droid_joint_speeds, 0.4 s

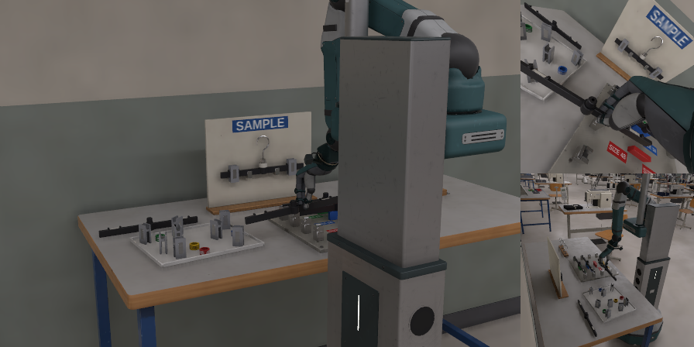R joints -100 58 125 -41 13, -41 436 101, -14 0 -99, 0 100 0, 3, tips 14 37 124, 21 55 125, 5 55 126. Torso joints 817. Base. Camera -902 -1039 593, 43 87 -23, 90 -44 -1

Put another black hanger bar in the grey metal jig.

[0.00, 0.00, 0.00, 0.00, 0.00, 1.00, 0.000, 0.000, 0.000, 0.000, 0.000, 0.000, 0.000, 0.000, 0.000, 0.000, 0.254, -0.004, -0.080]
